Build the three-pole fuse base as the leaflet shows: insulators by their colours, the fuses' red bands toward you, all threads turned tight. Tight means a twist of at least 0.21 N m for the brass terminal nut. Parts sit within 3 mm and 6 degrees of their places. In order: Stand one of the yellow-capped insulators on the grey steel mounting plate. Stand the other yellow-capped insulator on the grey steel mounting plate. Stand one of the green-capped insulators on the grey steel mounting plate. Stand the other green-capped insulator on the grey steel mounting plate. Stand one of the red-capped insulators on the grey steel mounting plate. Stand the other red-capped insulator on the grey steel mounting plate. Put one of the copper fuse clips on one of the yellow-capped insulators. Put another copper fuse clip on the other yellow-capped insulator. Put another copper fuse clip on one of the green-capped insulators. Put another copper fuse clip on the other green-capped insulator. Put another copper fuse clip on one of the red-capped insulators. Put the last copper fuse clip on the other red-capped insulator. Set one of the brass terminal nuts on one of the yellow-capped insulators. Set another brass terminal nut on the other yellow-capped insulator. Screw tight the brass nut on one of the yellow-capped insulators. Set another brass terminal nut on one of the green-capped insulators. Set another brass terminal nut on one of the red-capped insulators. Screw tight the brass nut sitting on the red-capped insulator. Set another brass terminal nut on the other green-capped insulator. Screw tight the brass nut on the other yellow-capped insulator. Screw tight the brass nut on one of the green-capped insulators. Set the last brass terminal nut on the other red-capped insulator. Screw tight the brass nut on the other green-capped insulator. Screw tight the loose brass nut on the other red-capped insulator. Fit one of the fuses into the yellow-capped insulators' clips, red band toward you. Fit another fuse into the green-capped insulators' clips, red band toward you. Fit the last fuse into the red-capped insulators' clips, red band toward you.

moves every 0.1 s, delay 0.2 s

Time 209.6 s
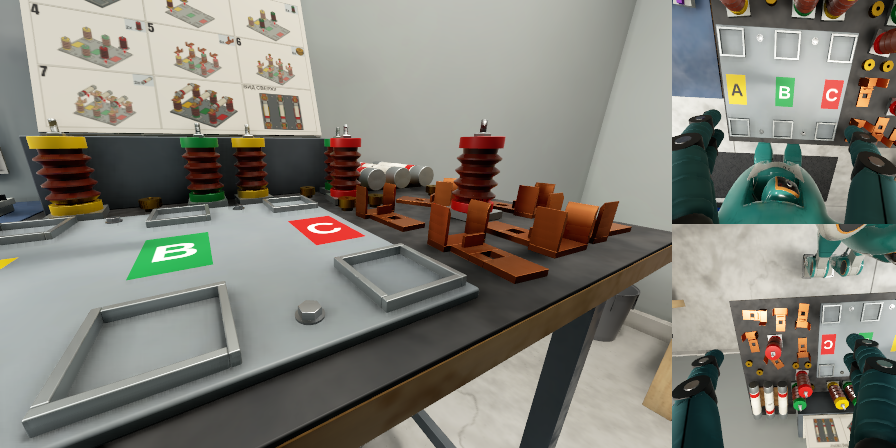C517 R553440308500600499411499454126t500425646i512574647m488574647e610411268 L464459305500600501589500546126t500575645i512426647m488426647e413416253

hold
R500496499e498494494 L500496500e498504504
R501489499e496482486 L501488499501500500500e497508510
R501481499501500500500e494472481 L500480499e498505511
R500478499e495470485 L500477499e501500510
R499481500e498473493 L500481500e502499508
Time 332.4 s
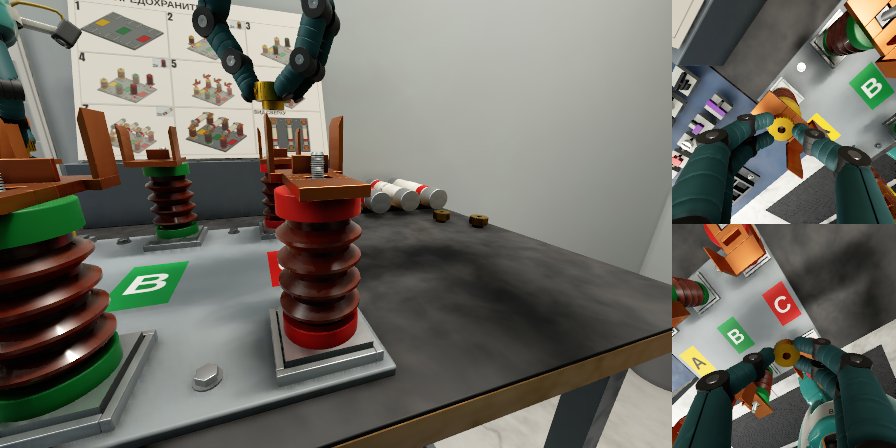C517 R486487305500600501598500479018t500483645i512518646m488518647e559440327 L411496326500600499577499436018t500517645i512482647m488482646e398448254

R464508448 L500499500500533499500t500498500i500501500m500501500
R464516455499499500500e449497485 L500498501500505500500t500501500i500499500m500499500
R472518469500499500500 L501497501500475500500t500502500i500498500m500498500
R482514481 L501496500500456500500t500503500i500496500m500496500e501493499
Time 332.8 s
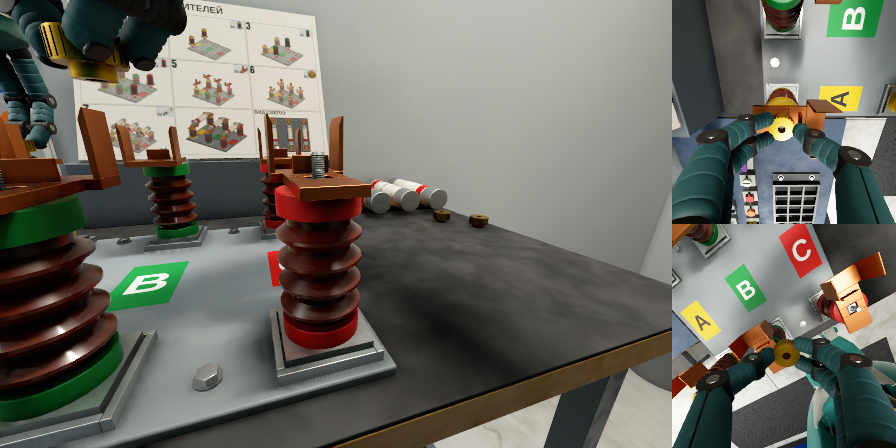C517 R471488282500600500598500481018t500483645i512518646m488518647e535436323 L410496326500600499526499404019t500518646i512481647m488482647e397449254

R492508492 L501498500500467500500t500503500i500496500m500496500
Lt500504500i500498500m500497500
L500500500
L499500500500500500500
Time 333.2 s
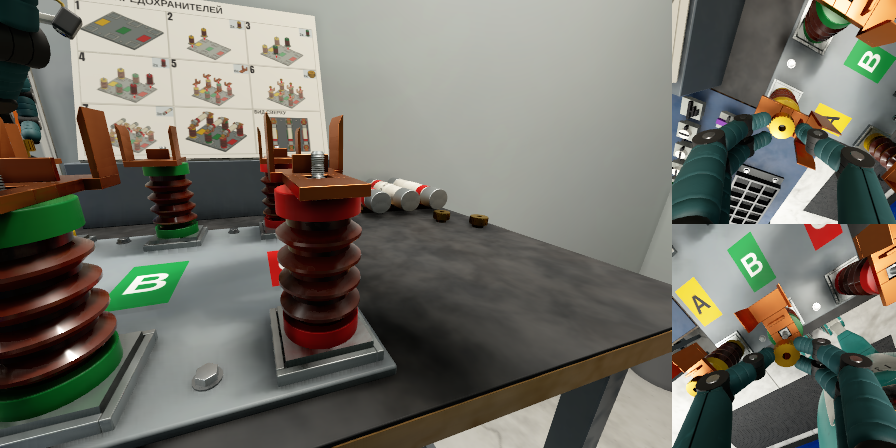C517 R464493275500600500598500482018t500483645i512518646m488518647e523436319 L411494326500600500565500424026t500521646i512478647m488479647e398447254

R500500501 L500500500500496500500
R501501505m500491497 L500500500500475500500
R501503508499500501500 L500500500499453501500
R501505506 L500501501499443501500
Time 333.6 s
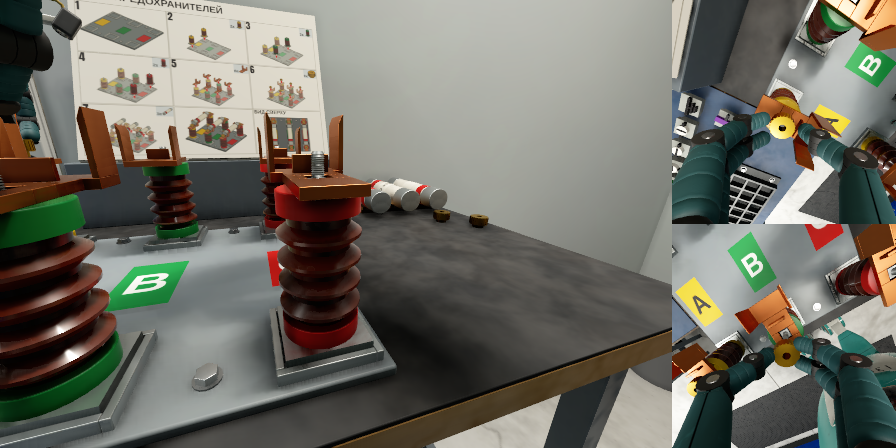C517 R464493275500600500598500482018t500483645i512518646m488518647e523436319 L411494327500600500571500429029t500524646i512478647m488478647e398447254

R501505502500500500500 L501503501500441500500t500495500i500505500m500504500
R500506501 L500503500500441500500t500494500m500505500
R500506500 L499503500500445501500t500494500i500505500
R500504500 L500501501500465501500t500496500i500505500m500505500
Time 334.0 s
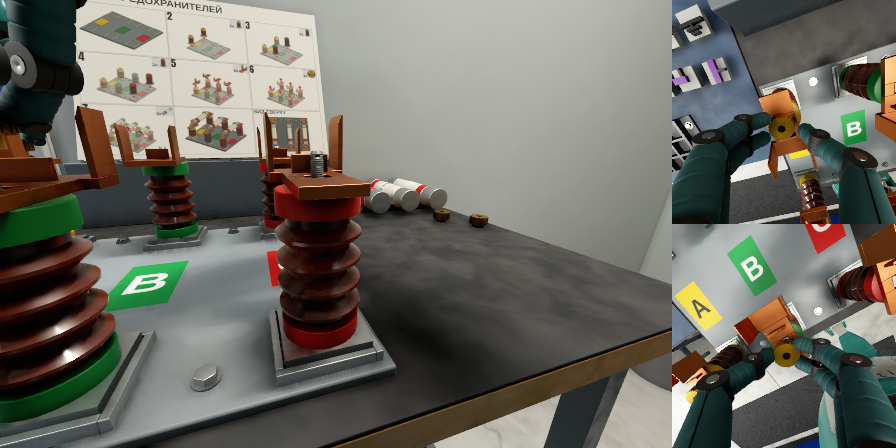C517 R464495277499600499598500482018t500483645i512518646m488518647e525438320 L411495327501600500600499506025t500522646i512479647m488479647e398446254

L501500500500488500500t500496498i500503499m500501499
Lt500493497i500505498m500504499
Lm500504498
R500500500 L500500500t500492498i500507498m500505499
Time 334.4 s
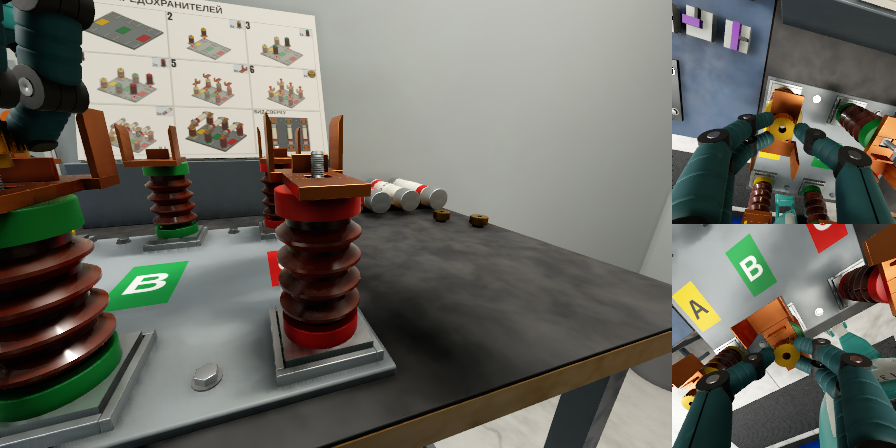C517 R464497277500600500598500482018t500483645i512518646m488518647e525439321 L411496327500600500589500547020t500519646i512481647m488482647e398446254

R500503500 L500500500500502500500
R500506500t500506498i500496499m500494498 L500500500500507500500
Rt500502499i500499499m500498499 L500500499500527500500t500493497
Rt500499500i500501500m500501500 L500500499500548499500e500499500
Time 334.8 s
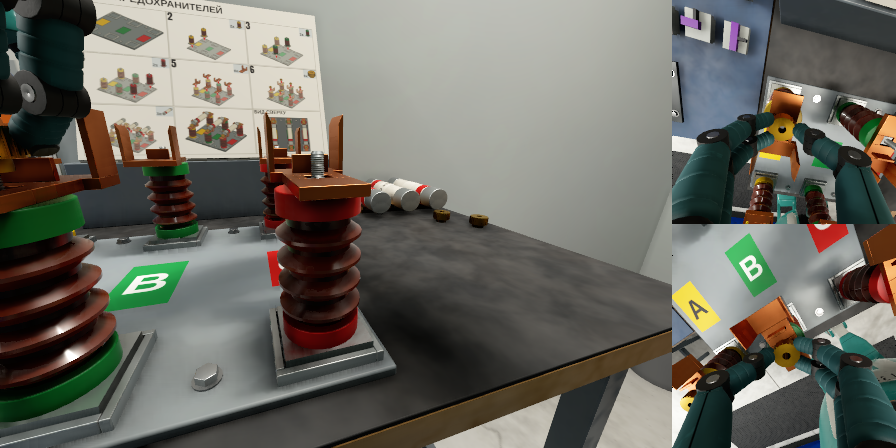C517 R464497277500600500598500482018t500483645i512518646m488518647e525439321 L411496327500600500590500544018t500518646i512482647m488483647e398446254

Rt500498500i500502500m500502500 L500500499500557499500
R500499500t500497500i500504500m500503500 L500500500500559500500
R500490500t500497500m500503500 L500500500500560500500
R501478501500499500500t500496500i500504500m500504500 L500500500500559499500
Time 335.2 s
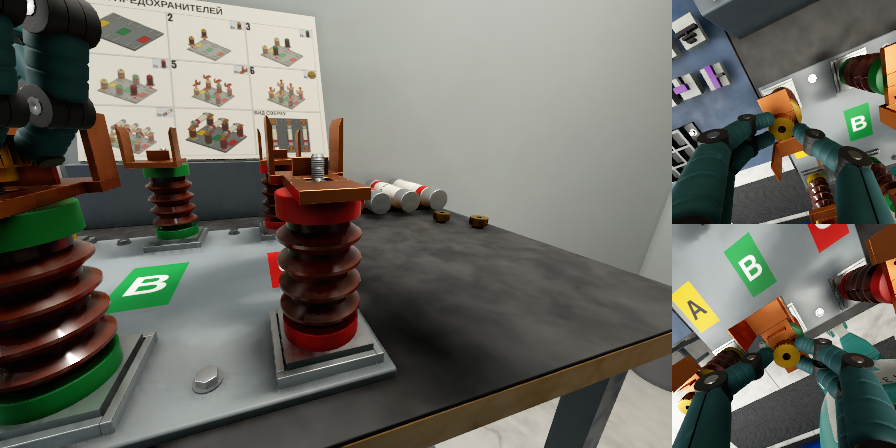C517 R464498277500600500598500482021t500481645i512519646m488520647e525440321 L411496326500600499597500476018t500518645i512482647m488483647e398447254

R507466505500498500500t500496500 L500500500500559499500t500492497i500507497m500505498
R514459511500496500500t500496500i500502501 L500500500501555500500t500495499i500505499m500503499
R524466520500496500500 L500499500501533500500t500498500i500502500m500501500
R533479527500496500500m500501500 L500499500500505500500t500501500i500499500m500499500
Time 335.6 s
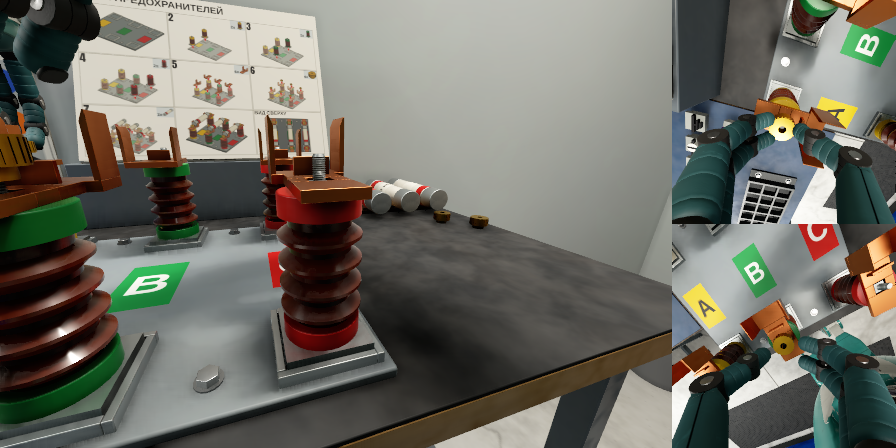C517 R466487279499600500599501484030t500477645i512523646m488523647e527436320 L411496326500600499542499409018t500518645i512482647m488483646e398448254

R543494535500495499500 L501497501499475500500t500502500i500498500m500498500
R549505540500494499500 L501496501500452500500t500503500i500496500m500496500
R551514541500493499500 L501497500500442500500t500504500i500496500m500496500
R550520541500493499500e564518503 L500499500500441500500e500494499
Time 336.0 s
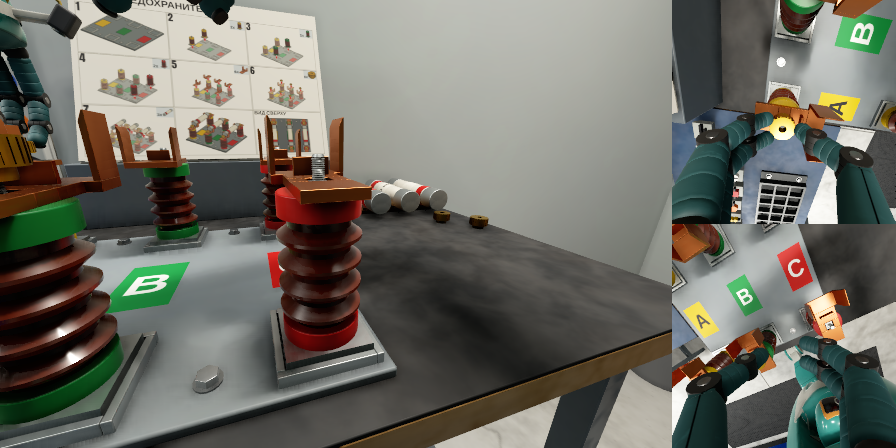C517 R482480292499600499600501491032t500475645i512524647m488524647e544434324 L411495327500600499550500413022t500520646i512481647m488482647e398449254

R549525541500493499500e564516496 L500501501500440501500
R548526540500493499500 L500503500499440501500t500494500i500506500m500505500
R548526539500492499500 L500503500500441500500
R548527539501492500500 L500503501500446500500m500506500
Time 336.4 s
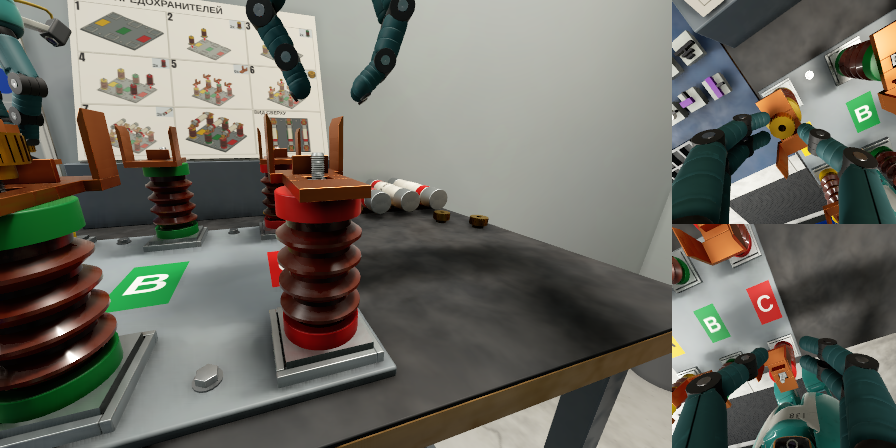C517 R503489310499600499600501502033t500475645i512524647m488524647e572442326 L411495327500600500599500484028t500523646i512477647m488478647e398446254

R548527539501492500500 L500501500500467500500t500498499i500502499m500502499
R548526539500493499500 L500501500500495500500t500495497i500504498m500504498
R548526540500493499500 L500501499500525500500t500491496i500507497m500506497
R548527539500493499500 L500501499500548500500t500490496m500506498
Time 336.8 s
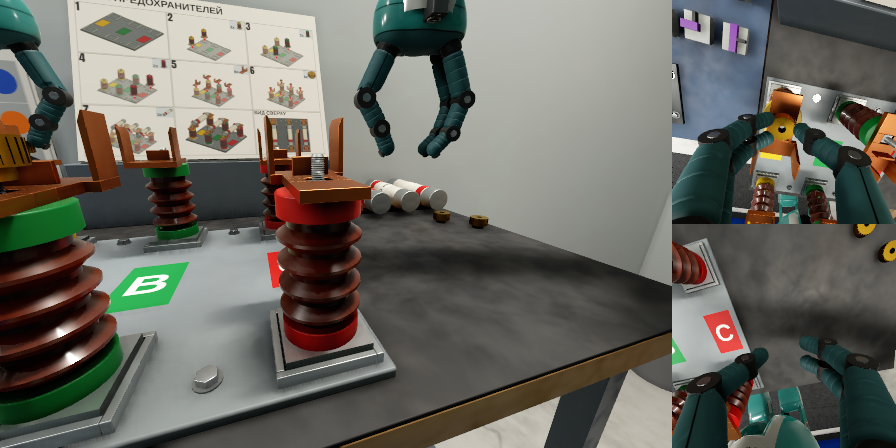C517 R524501327499600499599501513033t500475645i512524647m488524647e596448318 L411496327500600500590500544020t500519646i512481647m488482647e398446254

R548527539500493500500 L500500499500558500500t500494498i500505498m500503499
R548526539501493500500 L500500499500559500500
R547526538501494500500 L500500500500559499500
R543524535500495499500 L499500500500559499500m500504499
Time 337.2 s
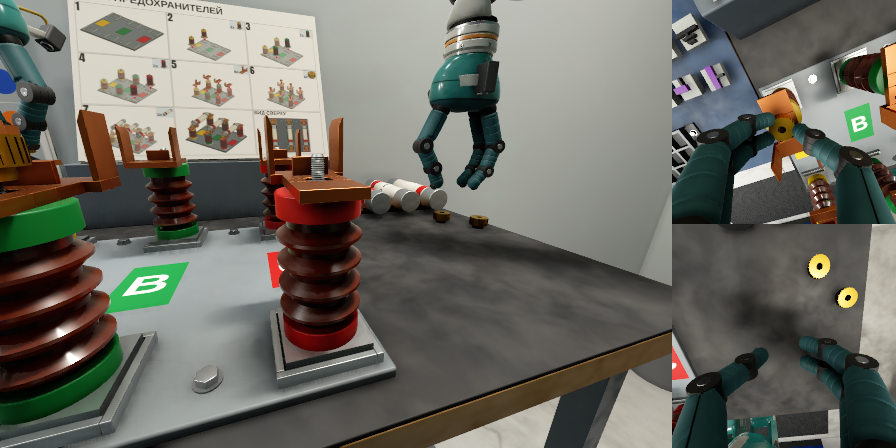C517 R545513345499600499597501523033t500475645i512524647m488524647e609449309 L411496327500600500597500475018t500518645i512482646m488483646e398447254

R534519528500496499500 L499500500500560500500e500500500
R521512518501497500500 L500500500500555500500
R510505508 L500500500500535500500
Lt500493498m500505499
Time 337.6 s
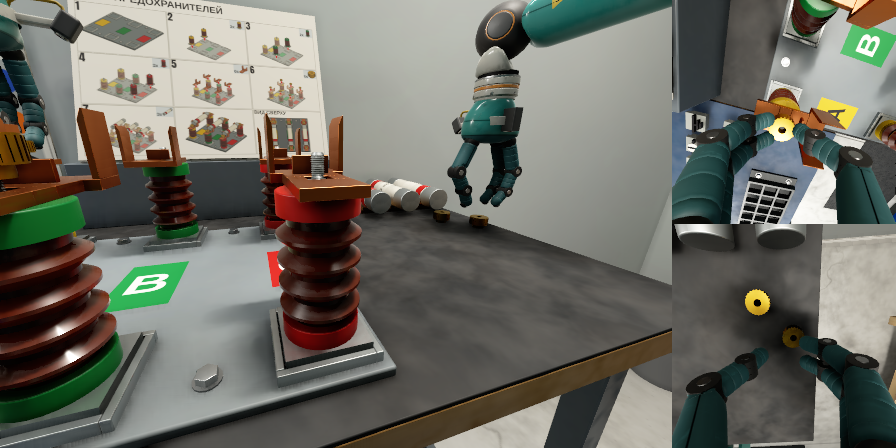C517 R562522358500600499596501530033t500475645i512524647m488524647e613450306 L411496326500600500542500409018t500518645i512482646m488483646e397448254

L500500500500502500500t500494498i500504499m500504499
hold
hold
R500500500
R499505500e498497501 L500499501500499500500t500497499i500502499m500502499
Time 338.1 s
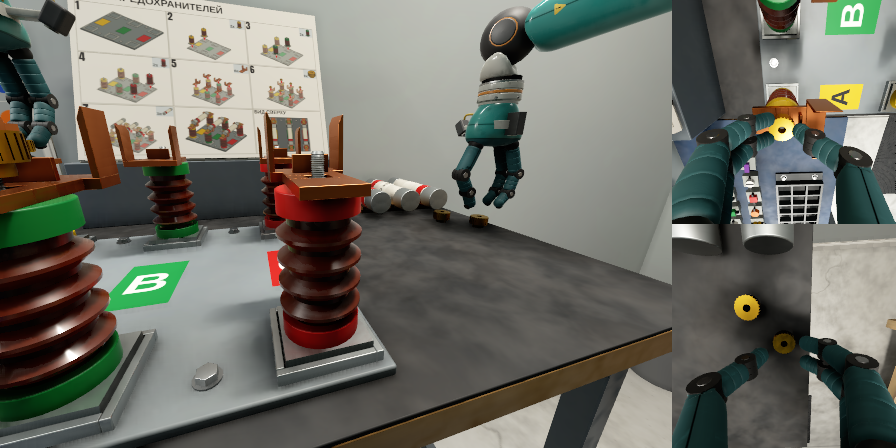C517 R564522360500600500595500530033t500475645i512524647m488524647e613450305 L410496326500600500523500403018t500518645i512482646m488483646e397448254

R499513501 L500499501500497500500t500501500i500501500m500501500
R498516501t500504500i500495500m500495500 L501498500500483500500t500501500i500498500m500498500
R499516500 L501496500500461500500t500502500i500497500m500497500
R499510500t500504500i500495500m500495500 L500496500500446500500t500503500i500496500m500496500
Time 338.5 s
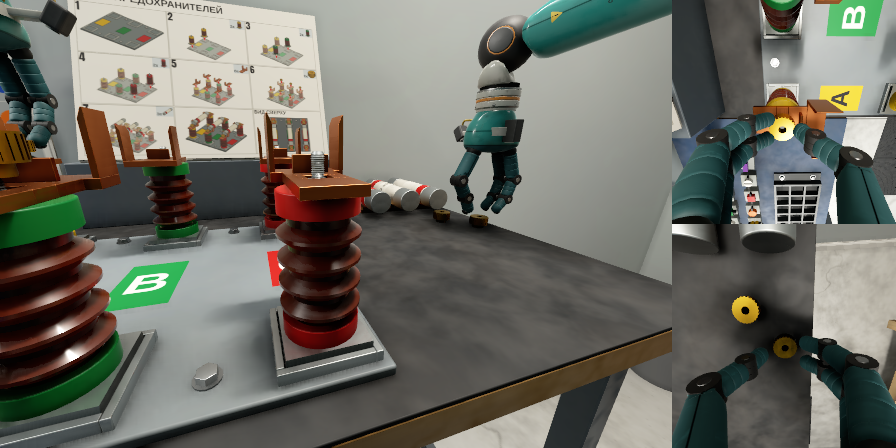C517 R563526360500600500595500530032t500475645i512524647m488524647e612450306 L410496326500600499528500404020t500519645i512482646m488482646e398448254

R500505500t500504500i500495500m500495500 L500498500500442501500
Rt500504500i500495500m500495500 L500500501500442501500t500503500
Rt500504500i500495500m500495500 L501503501500441500500e501495500
Rt500499500i500497500m500501500 L500503500500454500500
